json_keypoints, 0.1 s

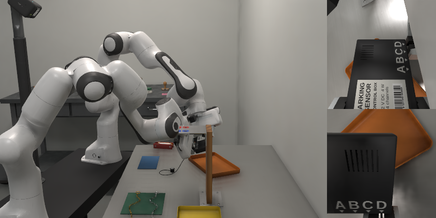R 572 128 908, 35 37 -86, 8 -93 -37, 6. L 611 199 949, 28 -50 -82, -93 7 -36, 70. Camera 873 -1403 1457, -26 94 -22, 96 26 -3
{"right": {"points": [530.1, 83.3, 1011.0, 571.2, 140.0, 912.7, 573.4, 116.1, 903.2]}, "left": {"points": [576.8, 258.6, 1047.7, 568.7, 201.9, 933.1, 652.3, 195.7, 965.5]}}

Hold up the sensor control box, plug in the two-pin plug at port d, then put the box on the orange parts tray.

{"right": {"points": [540.9, 79.7, 1013.9, 583.3, 132.9, 914.6, 584.9, 114.3, 907.3]}, "left": {"points": [576.3, 258.6, 1045.4, 568.7, 201.8, 932.7, 643.2, 193.8, 960.0]}}
